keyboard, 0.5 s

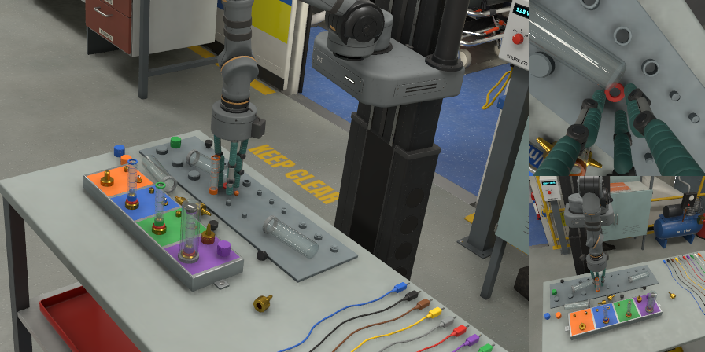R 8 961 1632, 0 100 0, 79 -1 61, 28. Base. Camera 990, 5 50 87, 100 -9 0

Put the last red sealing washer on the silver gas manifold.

> a7 r87 s1 x4
